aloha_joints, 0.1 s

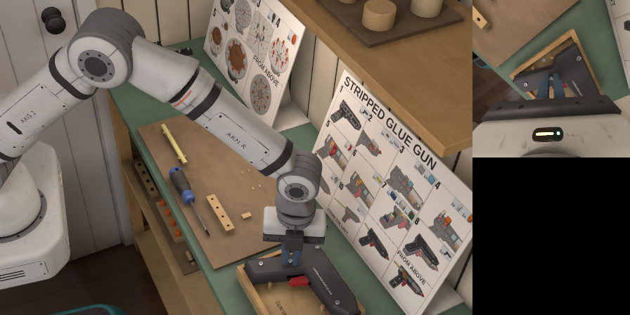R joints 27 40 90 0 50 82, 586 -272 75, 0 0 -100, 94 -33 0, 8. Torso joints 520. Base. Camera 290 -936 1035, 20 69 -69, 96 -27 0
[0.477, 0.704, 1.575, -0.003, 0.866, 1.433, 0.07, 0.520, 0.000, 0.000, 0.000]

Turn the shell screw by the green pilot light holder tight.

[0.478, 0.697, 1.586, 0.000, 0.854, 1.954, 0.00, 0.520, 0.000, 0.000, 0.000]
